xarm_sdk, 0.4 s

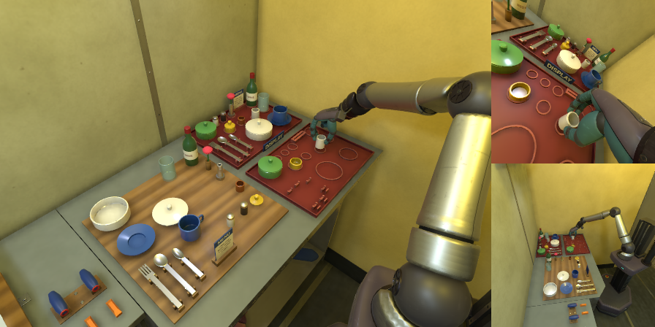R 352 -534 58, 0 0 -100, 94 -35 0, 25, tips 15 27 125, 24 66 125, 6 67 125, -10 42 56, -22 42 51. Base. Camera 256 357 707, 29 -69 -67, -92 -40 1
arm.set_servo_cartesian([352.1, -533.7, 57.6, -179.9, -0.2, 69.4])
arm.set_gripper_position(222)
arm.move_thumb(14.7, 26.8, 124.6)
arm.move_index(24.1, 66.4, 125.5)
arm.move_middle(5.8, 67.3, 125.3)
arm.move_ring(-10.0, 42.1, 56.2)
arm.move_little(-22.0, 42.2, 51.0)
base.move(0.0, 0.0, 0.0)

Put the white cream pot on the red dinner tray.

arm.set_servo_cartesian([349.2, -539.5, 48.0, -180.0, 0.0, 69.4])
arm.set_gripper_position(91)
arm.move_thumb(16.0, 40.1, 121.5)
arm.move_index(23.0, 58.7, 123.5)
arm.move_middle(5.6, 61.4, 123.3)
arm.move_ring(-10.2, 42.3, 56.1)
arm.move_little(-21.6, 42.2, 50.8)
